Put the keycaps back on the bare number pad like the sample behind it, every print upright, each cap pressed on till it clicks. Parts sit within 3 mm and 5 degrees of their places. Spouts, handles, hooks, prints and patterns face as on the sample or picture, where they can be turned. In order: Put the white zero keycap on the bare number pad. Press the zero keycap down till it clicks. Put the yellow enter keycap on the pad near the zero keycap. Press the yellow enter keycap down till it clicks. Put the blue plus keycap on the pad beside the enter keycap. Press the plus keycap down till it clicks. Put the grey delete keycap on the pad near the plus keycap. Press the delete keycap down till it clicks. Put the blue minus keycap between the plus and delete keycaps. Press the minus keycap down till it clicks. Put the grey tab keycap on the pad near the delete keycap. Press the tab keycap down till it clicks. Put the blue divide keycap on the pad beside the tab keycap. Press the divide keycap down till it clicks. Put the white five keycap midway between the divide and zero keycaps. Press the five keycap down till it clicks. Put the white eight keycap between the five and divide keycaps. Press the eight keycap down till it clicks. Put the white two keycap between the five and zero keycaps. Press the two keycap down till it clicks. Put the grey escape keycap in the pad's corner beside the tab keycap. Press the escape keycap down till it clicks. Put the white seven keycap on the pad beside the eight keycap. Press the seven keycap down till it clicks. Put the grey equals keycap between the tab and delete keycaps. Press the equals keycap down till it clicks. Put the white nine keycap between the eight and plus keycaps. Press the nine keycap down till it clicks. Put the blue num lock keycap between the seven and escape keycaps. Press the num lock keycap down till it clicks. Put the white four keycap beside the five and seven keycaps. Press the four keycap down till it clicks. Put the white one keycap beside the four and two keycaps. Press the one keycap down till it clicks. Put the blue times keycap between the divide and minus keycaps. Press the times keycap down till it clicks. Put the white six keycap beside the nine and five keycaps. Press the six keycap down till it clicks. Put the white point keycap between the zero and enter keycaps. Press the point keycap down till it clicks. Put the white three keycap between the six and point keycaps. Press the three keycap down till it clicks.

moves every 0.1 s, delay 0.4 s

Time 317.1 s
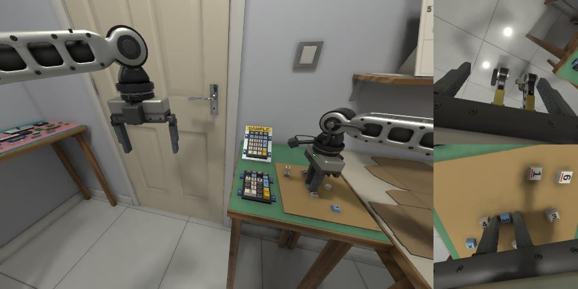C530 R572589336500600500513500599024e611528276 L455551327500600500600500502110e401507280

hold
hold
hold
hold
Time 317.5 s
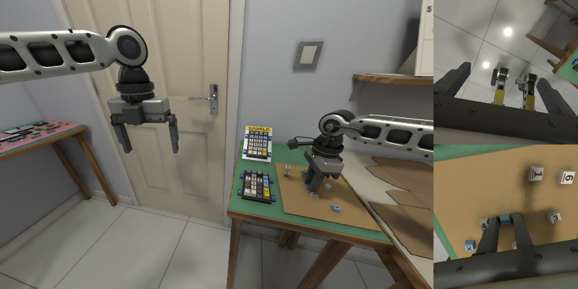C530 R572590336500600500513500599024e611528276 L455551327500600500600500502110e401507280

hold
R500494500
R498488500500502500500
R490487502500510500500
R480490505500519500500
R468489509500531500500e481488518
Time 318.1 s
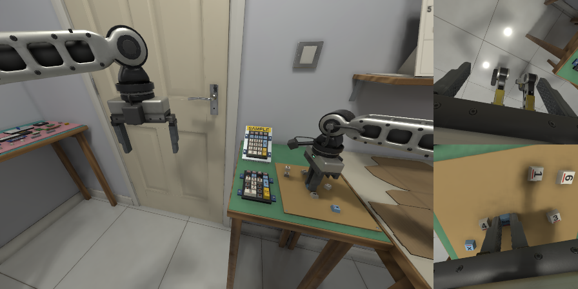C530 R572589336500600500513500599015e611528276 L455551327500600500600500502110e401507280

R458488511500542500500e474485523
R452491511500547500500e470489525
R451496511500549500500e467490524
R451499512500550500500
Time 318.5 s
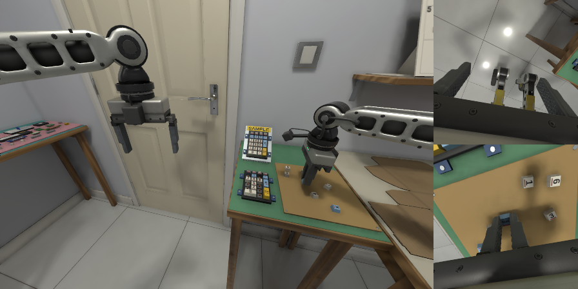C530 R566584338500600500534500594015e608526278 L455551327500600500600500502110e401507280

R451501512501550500500
R455504511501545500500
R462505509500538500500
R474505506500527501500
